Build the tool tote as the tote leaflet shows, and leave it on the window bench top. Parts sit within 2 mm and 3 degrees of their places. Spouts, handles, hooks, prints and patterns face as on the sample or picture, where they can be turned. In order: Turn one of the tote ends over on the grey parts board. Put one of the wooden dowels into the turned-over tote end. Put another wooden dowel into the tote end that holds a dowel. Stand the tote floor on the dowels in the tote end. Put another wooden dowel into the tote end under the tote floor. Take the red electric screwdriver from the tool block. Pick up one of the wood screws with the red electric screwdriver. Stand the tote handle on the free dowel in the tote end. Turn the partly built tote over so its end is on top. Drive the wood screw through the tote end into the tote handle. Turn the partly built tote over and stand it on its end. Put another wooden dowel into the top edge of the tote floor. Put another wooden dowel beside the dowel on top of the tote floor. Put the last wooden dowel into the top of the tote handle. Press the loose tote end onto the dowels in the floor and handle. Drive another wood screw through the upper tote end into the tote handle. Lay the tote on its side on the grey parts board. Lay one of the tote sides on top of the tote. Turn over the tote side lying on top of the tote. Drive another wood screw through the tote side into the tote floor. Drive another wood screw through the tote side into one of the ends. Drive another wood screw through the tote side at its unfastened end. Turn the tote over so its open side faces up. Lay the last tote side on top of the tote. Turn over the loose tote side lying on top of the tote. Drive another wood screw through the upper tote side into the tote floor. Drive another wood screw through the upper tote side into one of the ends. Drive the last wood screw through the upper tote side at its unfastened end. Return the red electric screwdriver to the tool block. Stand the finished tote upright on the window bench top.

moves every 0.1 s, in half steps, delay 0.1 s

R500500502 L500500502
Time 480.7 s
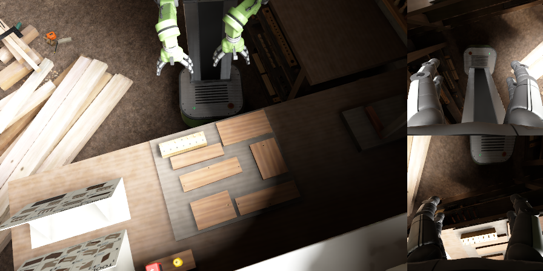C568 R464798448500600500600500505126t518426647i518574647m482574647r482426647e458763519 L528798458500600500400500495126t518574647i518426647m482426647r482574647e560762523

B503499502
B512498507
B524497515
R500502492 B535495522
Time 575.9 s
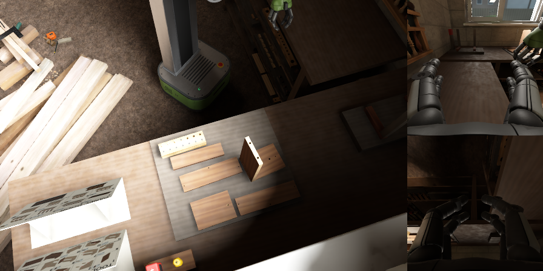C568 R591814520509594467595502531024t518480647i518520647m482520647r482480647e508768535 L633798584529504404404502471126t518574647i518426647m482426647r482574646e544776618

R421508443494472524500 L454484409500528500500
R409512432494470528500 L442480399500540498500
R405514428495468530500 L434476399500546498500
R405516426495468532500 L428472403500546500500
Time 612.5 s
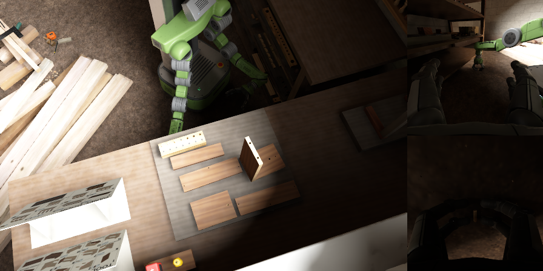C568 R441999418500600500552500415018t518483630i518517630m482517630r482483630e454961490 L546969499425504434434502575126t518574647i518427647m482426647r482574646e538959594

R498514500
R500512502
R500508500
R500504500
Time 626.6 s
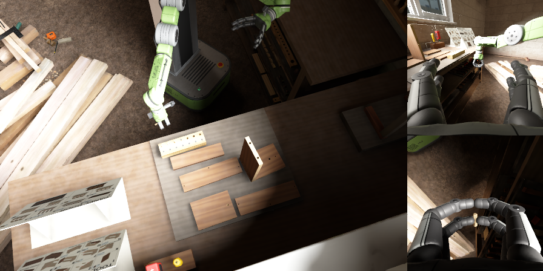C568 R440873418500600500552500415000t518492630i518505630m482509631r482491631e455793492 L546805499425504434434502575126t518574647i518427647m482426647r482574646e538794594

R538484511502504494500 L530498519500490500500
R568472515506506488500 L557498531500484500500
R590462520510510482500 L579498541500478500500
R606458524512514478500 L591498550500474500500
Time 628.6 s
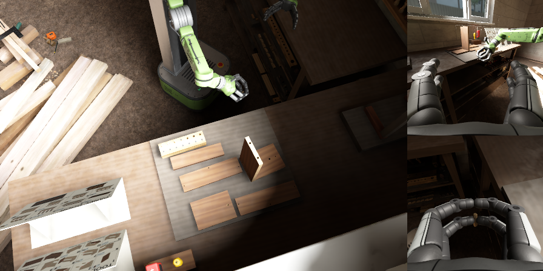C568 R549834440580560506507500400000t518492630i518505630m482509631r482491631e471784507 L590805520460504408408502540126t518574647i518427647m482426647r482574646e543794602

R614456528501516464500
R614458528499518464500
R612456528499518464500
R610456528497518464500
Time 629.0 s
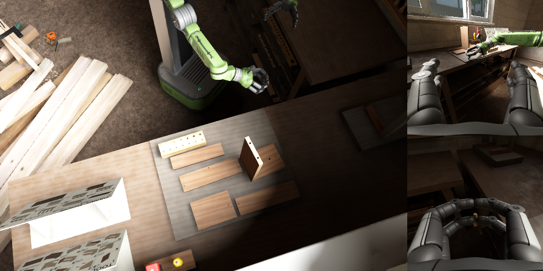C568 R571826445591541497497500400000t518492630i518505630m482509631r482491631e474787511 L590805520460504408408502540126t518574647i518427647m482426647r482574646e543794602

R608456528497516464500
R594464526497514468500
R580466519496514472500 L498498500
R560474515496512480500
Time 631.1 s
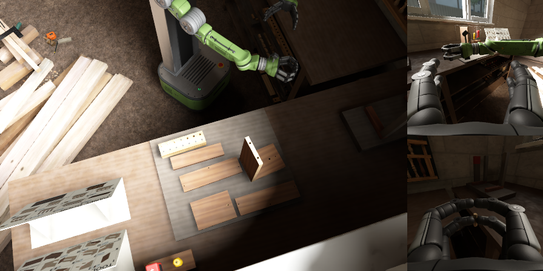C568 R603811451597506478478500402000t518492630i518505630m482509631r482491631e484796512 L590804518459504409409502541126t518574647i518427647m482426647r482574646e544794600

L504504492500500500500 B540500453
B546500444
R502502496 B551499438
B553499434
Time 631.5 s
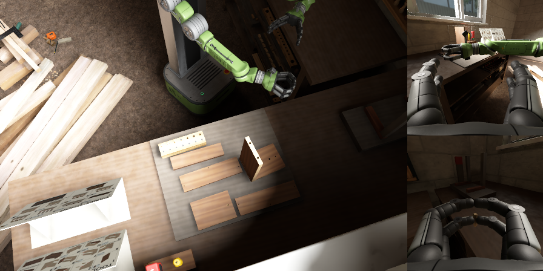C568 R598812425594506466466500406000t518492630i518505630m482509631r482491631e487796502 L593805493447504415415502553126t518574647i518427647m482426647r482574646e558794582

B554499434
B552499437
B548499442
Rm500496498 B541499449
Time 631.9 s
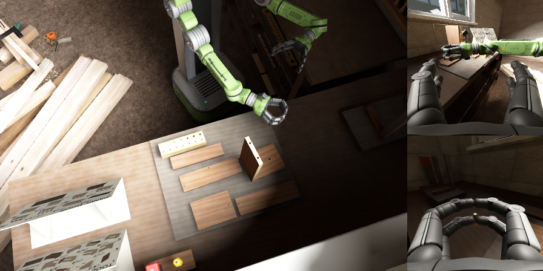C568 R585812393587506451451500413000t518492630i518505630m482509631r482491631e489796486 L592805462434504425425502566126t518574647i518427647m482426647r482574646e573794551

B533499459
B524500470
B513500483
hold
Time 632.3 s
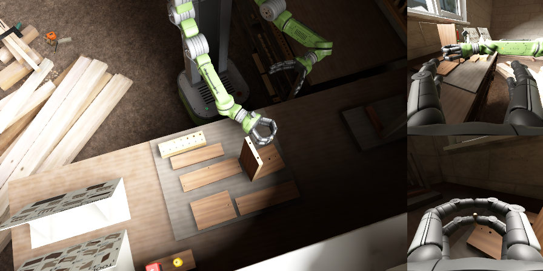C568 R569812368579506438438500421000t518492630i518505630m482509631r482491631e487796477 L586805434423504436436502577126t518574647i518427647m482426647r482574646e580794530

hold
hold
hold
hold
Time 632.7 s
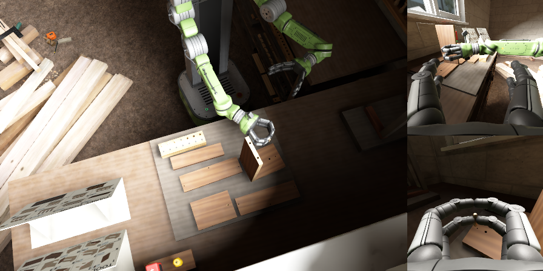C568 R567811367578506438437500422000t518492630i518505630m482509631r482491631e487796476 L584804434423504437437502577126t518574647i518427647m482426647r482574646e580794529

hold
hold
hold
hold
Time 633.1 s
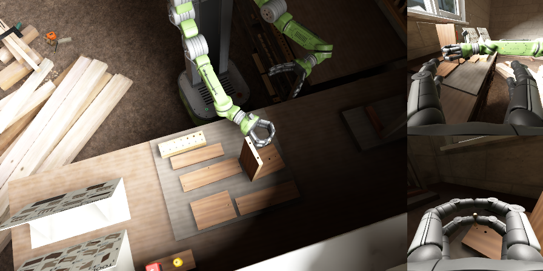C568 R567812366578506438437500422000t518492630i518505630m482509631r482491631e487796476 L585805433423504437437502577126t518574647i518427647m482426647r482574646e580794528

hold
hold
hold
hold
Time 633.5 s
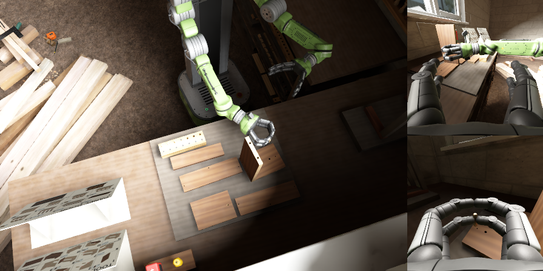C568 R567812367578506437437500422000t518492630i518505630m482509631r482491631e487796476 L585805433423504437437502577126t518574647i518427647m482426647r482574646e580794528

hold
hold
R500510494
R504524482
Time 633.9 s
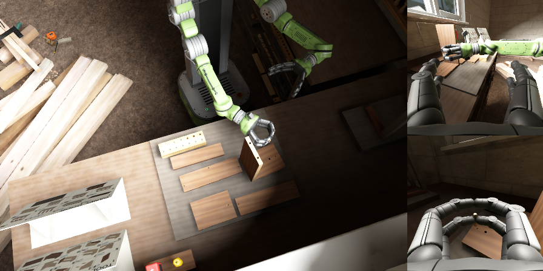C568 R567812367578506437437500422000t518492630i518505630m482509631r482491631e487796476 L585805433423504437437502577126t518574647i518427647m482426647r482574646e580794528

R507542466
R509556456500502500500
R509558456
R509548466
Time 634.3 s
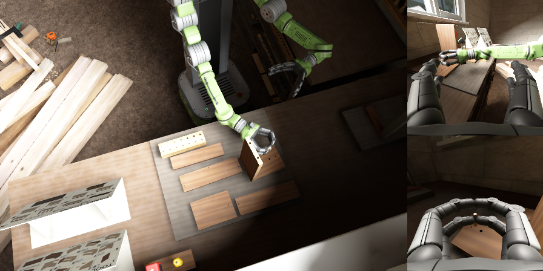C568 R569820360578506437437500422000t518492630i518505630m482509631r482491631e490799468 L585805433423504437437502577126t518574647i518427647m482426647r482574646e580794528

R504530480
R502514490
hold
hold
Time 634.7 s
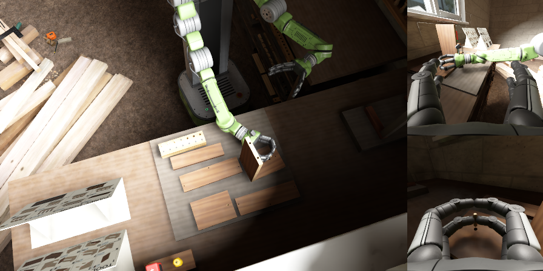C568 R570828354577506437437500422000t518492630i518505630m482509631r482491631e493801462 L585805433423504437437502577126t518574647i518427647m482426647r482574646e580794528

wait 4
R498498502
hold
hold
R500500502
R500504502
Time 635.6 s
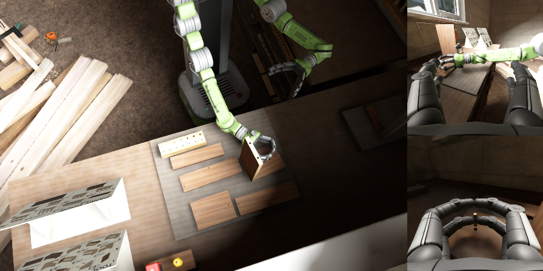C568 R570828354577506437437500423000t518492630i518505630m482509631r482491631e493800462 L585805433423504437437502577126t518574647i518427647m482426647r482574646e580794528

R500508500
R500512500
R500510500
R500510502
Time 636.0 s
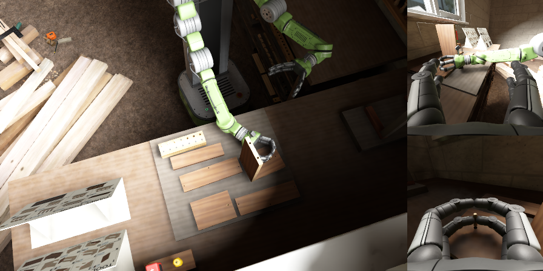C568 R570829354577506437437500423000t518492630i518505630m482509631r482491631e493801461 L585805433423504437437502577126t518574647i518427647m482426647r482574646e580794528

R500508502
R500506502
R500502502
hold
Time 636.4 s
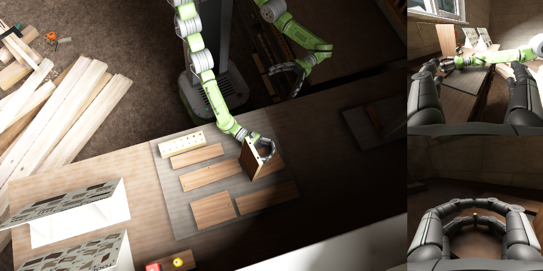C568 R570832354577506437437500423000t518492630i518505630m482509631r482491631e493802460 L585805433423504437437502577126t518574647i518427647m482426647r482574646e580794528

R500502502
hold
hold
hold
hold
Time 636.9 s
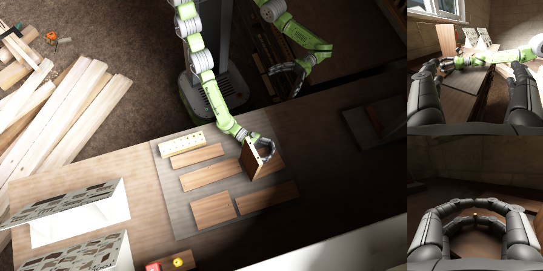C568 R571832354577506437437500423000t518492630i518505630m482509631r482491631e494802460 L585805433423504437437502577126t518574647i518427647m482426647r482574646e580794528

hold
hold
hold
Rt500500499i500500499m500498498r500502498
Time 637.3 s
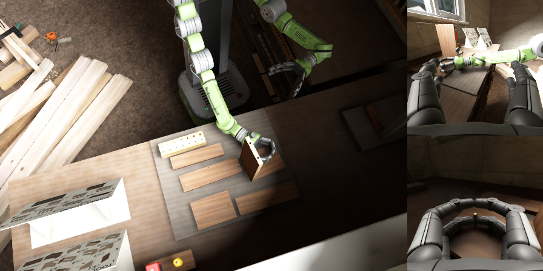C568 R571832354577506437437500423000t518492630i518505630m482509631r482491631e494802460 L585805433423504437437502577126t518574647i518427647m482426647r482574646e580794528

Rt500495500i500506500m500503499r500497499
Rt500490501i500512501m500508500r500492500
Rt500490501i500513501m500509500r500490500
Ri500509501
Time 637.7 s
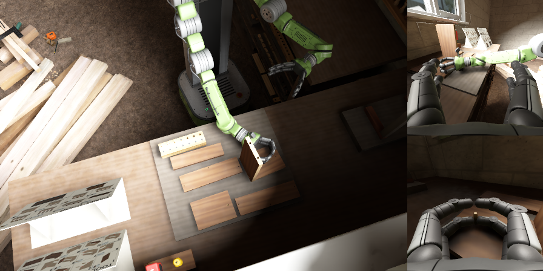C568 R571833354577506437437500423006t518487630i518510630m482512630r482489630e494802460 L585805433423504437437502577126t518574647i518427647m482426647r482574646e580794528

Rr500496500
hold
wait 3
R498496502
hold
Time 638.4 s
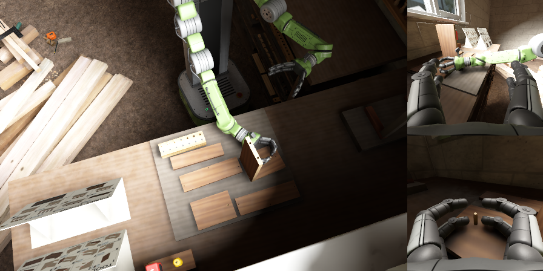C568 R571832354577506437437500423022t518481631i518519631m482519630r482481630e494802460 L585805433423504437437502577126t518574647i518427647m482426647r482574646e580794528

hold
hold
R498496504
R498492504
R496484506
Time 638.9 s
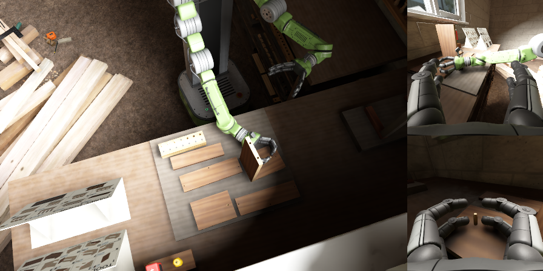C568 R571832354577506437437500423022t518481631i518519631m482519630r482481630e493802461 L585805433423504437437502577126t518574647i518427647m482426647r482574646e580794528

R492474506
R490468510
R490460514
R494452520
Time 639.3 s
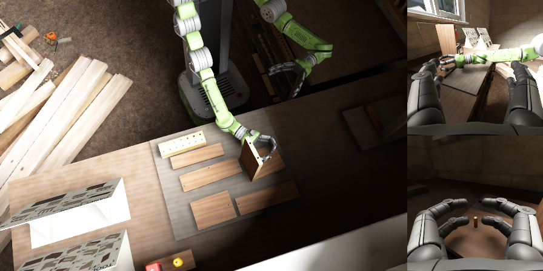C568 R570828355577506437437500423022t518481631i518519631m482519630r482481630e492801463 L585805433423504437437502577126t518574647i518427647m482426647r482574646e580794528

R498440528
R499432534
R501428538
R501440532
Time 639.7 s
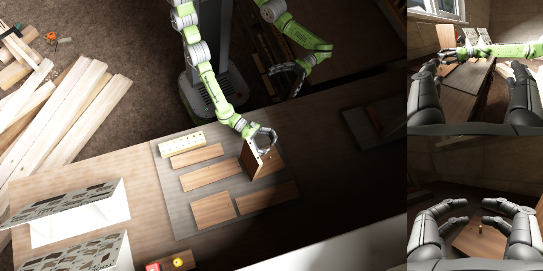C568 R569816360577506437437500423022t518481631i518519631m482519630r482481630e490798470 L585805433423504437437502577126t518574647i518427647m482426647r482574646e580794528

R500458522
R500476512e498480508 Le502502498
R500490506
hold
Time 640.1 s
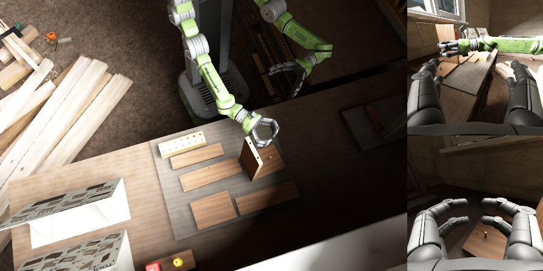C568 R569807365577506437437500423022t518481631i518519631m482519630r482481630e488793475 L585805433423504437437502577126t518574647i518427647m482426647r482574646e580795528

hold
hold
Rt500497503i500503503m500503503r500497503
Rt500485512i500515512m500516512r500485512
Rt500467517i500536517m500536518r500464518
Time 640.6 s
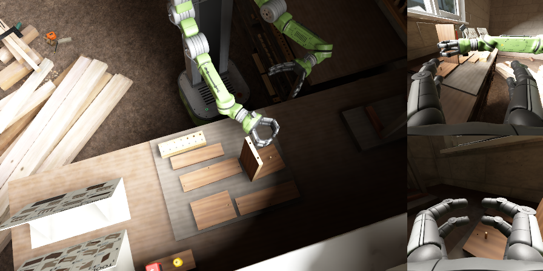C568 R569806366577506437437500423023t518480631i518519631m482519631r482481631e488793475 L585805433423504437437502577126t518574647i518427647m482426647r482574646e580795528

Rt500458513i500546513m500546513r500454513
Rt500465505i500540504m500539504r500460504
Rt500476498m500523498
Rt500488498i500510498m500510498r500490498
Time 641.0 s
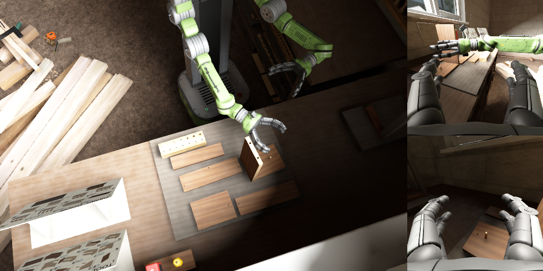C568 R569806365577506437437500423110t519438649i518564649m482564648r482436648e488793475 L585805433423504437437502577126t518574647i518427647m482426647r482574646e580795528

hold
hold
R500482498
R500460494
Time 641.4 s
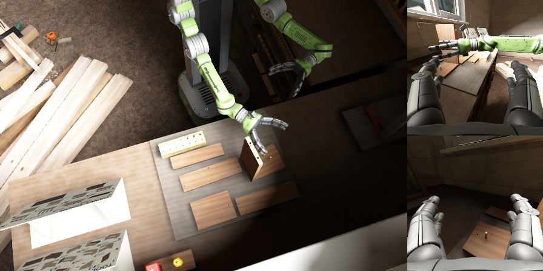C568 R569806366577506437437500423126t519426647i518574647m482574646r482426647e488793475 L585805433423504437437502577126t518574647i518427647m482426647r482574646e580795528

R500430486
R502406480
R506390474
R512386472e515456468
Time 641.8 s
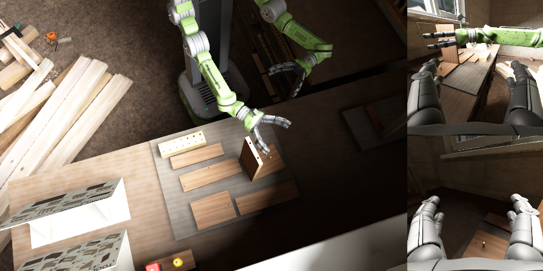C568 R569793362577506437437500423126t519426647i518574647m482574646r482426646e489786472 L585805433423504437437502577126t518574647i518427647m482426647r482574646e580795528

R517390470e519462462
R519398468
R516416472
R512438478e514472472
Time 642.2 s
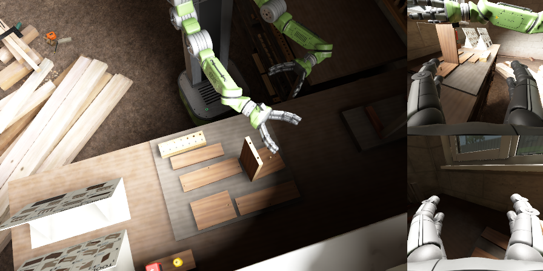C568 R572773357577506437437500423126t519426647i518574647m482574646r482426646e493776465 L585805433423504437437502577126t518574647i518427647m482426647r482574646e580795528

R508460486e510490478 Le502498498
R504478494
hold
R498498502
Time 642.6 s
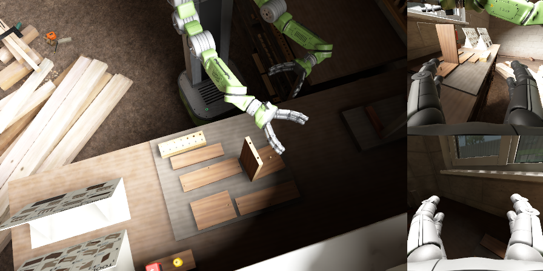C568 R575761352577506437437500423126t519426647i518574647m482574646r482426646e495772460 L585805433423504437437502577126t518574647i518427647m482426647r482574646e580795528

hold
hold
B501498500
B502494499
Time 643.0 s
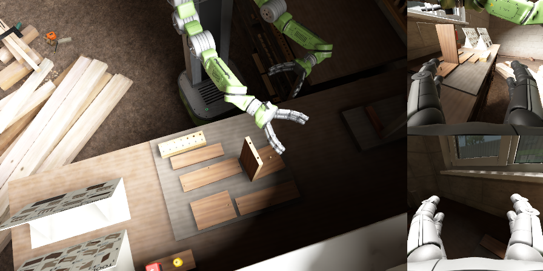C568 R575761352577506437437500423126t519426647i518574647m482574646r482426646e495772460 L585805433423504437437502577126t518574647i518427647m482426647r482574646e580795528

B504487498
B506480497
B508473497
B510466496
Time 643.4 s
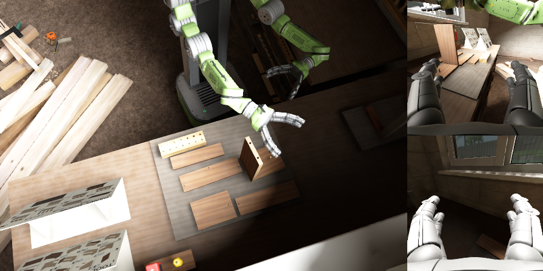C568 R570761348577506436436500423126t519426647i518574647m482574646r482426646e491772457 L580805429422504437437502578126t518574647i518427647m482426647r482574646e576795525

B512460495
B514455493
B515450493
B516445492
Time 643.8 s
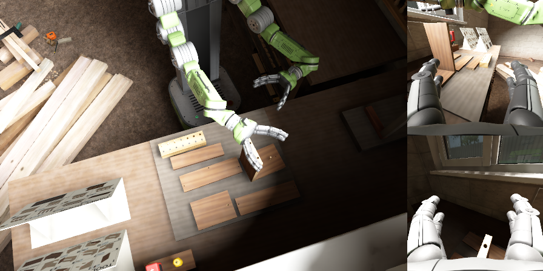C568 R552761334576506435435500424126t519426647i518574647m482574646r482426646e477772446 L564805415421504439439502579126t518574647i518427647m482426647r482574646e563795512

B518440492
B519437491
B520434491
B520432491
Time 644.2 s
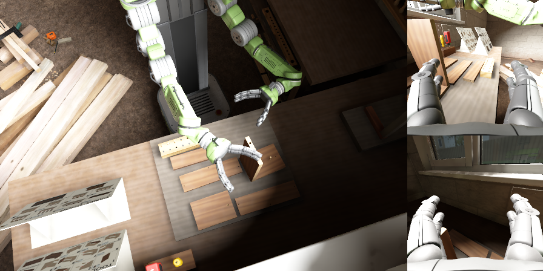C568 R527761315574506433433500426126t519426647i518574647m482574646r482426646e455772430 L541805396420504440441502580126t518574647i518427647m482426647r482574646e543795494

B521431491
B521430491
B521430490
B521430490
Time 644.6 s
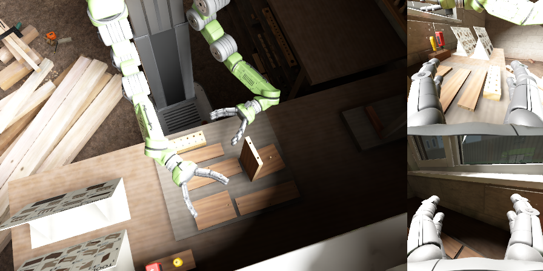C568 R498762294572506431431500427126t519426647i518574647m482574646r482426646e429772411 L514805375418504443443502582126t518574647i518427647m482426647r482574646e519795473

B520431491
B520433491
B519436491
B518440492
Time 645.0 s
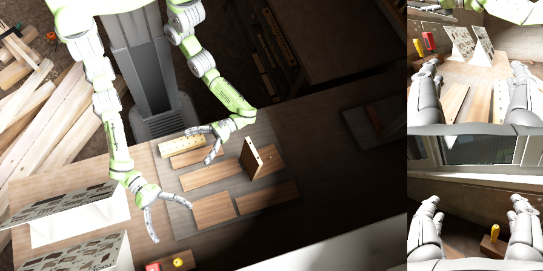C568 R468762275570506429429500429126t519426647i518574647m482574646r482426646e403772393 L486805355417504445445502584126t518574647i518427647m482426647r482574646e494795453

B517444493
B516449493
B514454493
B512459494
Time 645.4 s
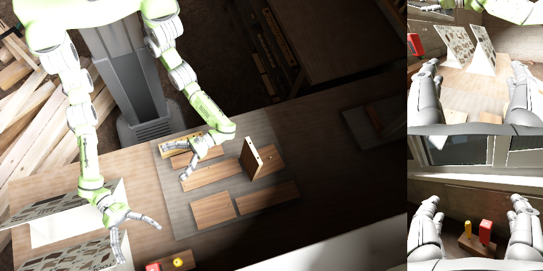C568 R444762260569506428428500431126t519426647i518574647m482574646r482426646e381772379 L464805339415504447447502585126t518574647i518427647m482426647r482574646e473795436

B510465496
B509471497
B507478497
B504485497
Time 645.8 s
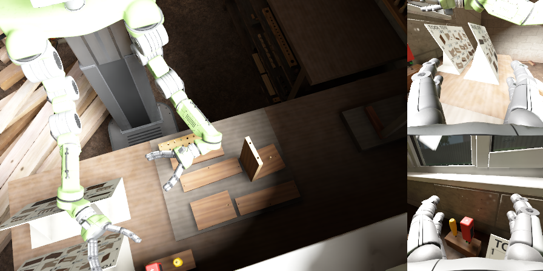C568 R431762251568506427427500432126t519426647i518574647m482574646r482426646e366772370 L451805331415504448448502585126t518574647i518427647m482426647r482574646e460795426

B502492499
hold
hold
hold
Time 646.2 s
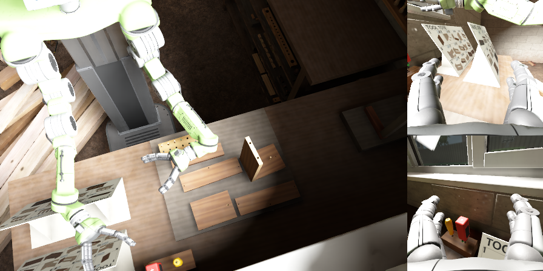C568 R426761249568506427427500432126t519426647i518574647m482574646r482426646e362772368 L447805328415504448448502585126t518574647i518427647m482426647r482574646e456795423

hold
hold
hold
hold
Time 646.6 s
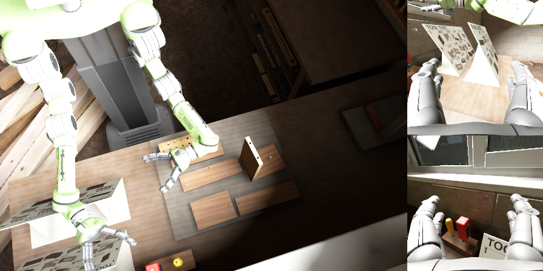C568 R427762249568506427427500432126t519426647i518574647m482574646r482426646e363772368 L448805328415504448448502585126t518574647i518427647m482426647r482574646e456795423

hold
hold
R510486510504498500500t500506500i500494500m500494500r500506500 L514504506500496500500
R524476516508498500500t500512500i500489500m500488500r500511500 L534510511500490500500
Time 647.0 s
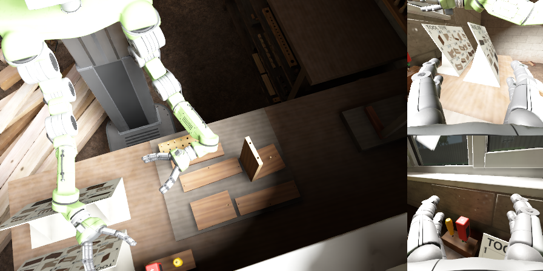C568 R427761249568507427427500432126t519426647i518574647m482574646r482426647e362772368 L448805328415504448448502585126t518574647i518427647m482426647r482574646e456795423

R542470525518500504500t500512500i500489500m500488500r500512500e518466496 L560518519500484500500
R553474529530502511500t500509500i500489500m500489500r500511500 L582526527500478500500
R554492527538514519500t500506500i500489500m500489500r500511500e540458491 L597532532500474500500e504504510
R548518521540528525500t500505500i500489500m500488500r500511500e552474489 L603534532500472500500e514510514
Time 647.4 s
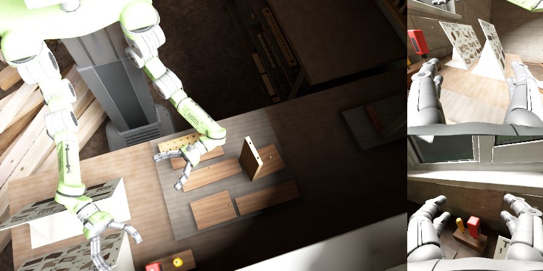C568 R436757254567521429426507433104t519440647i518560647m482559647r482441647e366765368 L462809332422504437437502578126t518574647i518427647m482426647r482574646e457795426

R542540515528542524500t500505500i500489500m500489500r500511500e560494497 L599532530500472500500e510506506
R536554511512550518500t500506500i500489500m500488500r500511500e536498503 L592528526500474500500e518510508
R530570511494550508500t500507500i500489500m500488500r500512500 L578524523500478500500
R526580512478546502500t500508500i500489500m500489500r500512500 L562518519500482498500
